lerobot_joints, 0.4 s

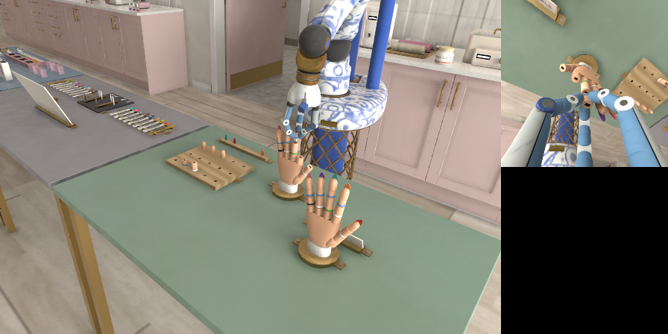R joints -29 38 -38 94 20 59 94, 542 0 204, -5 -9 -99, -31 -95 10, 10, tips 0 -10 145, 14 8 146, -12 7 147. Torso joints 592. Base. Camera 1477 210 622, -82 -31 -49, -36 93 2
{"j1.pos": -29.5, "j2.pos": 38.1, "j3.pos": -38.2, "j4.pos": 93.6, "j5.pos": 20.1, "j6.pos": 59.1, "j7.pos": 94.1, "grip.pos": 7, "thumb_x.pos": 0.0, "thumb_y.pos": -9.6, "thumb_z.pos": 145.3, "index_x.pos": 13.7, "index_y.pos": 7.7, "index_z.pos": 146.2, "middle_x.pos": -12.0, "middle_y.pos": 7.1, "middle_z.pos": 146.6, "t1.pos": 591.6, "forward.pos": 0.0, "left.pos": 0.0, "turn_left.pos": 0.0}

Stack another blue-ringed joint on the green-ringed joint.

{"j1.pos": -29.2, "j2.pos": 38.6, "j3.pos": -37.9, "j4.pos": 93.9, "j5.pos": 20.5, "j6.pos": 58.3, "j7.pos": 93.8, "grip.pos": 0, "thumb_x.pos": 0.0, "thumb_y.pos": -2.0, "thumb_z.pos": 141.8, "index_x.pos": -9.5, "index_y.pos": -0.3, "index_z.pos": 132.2, "middle_x.pos": 13.0, "middle_y.pos": 1.1, "middle_z.pos": 131.6, "t1.pos": 591.6, "forward.pos": 0.2, "left.pos": 0.0, "turn_left.pos": 0.0}
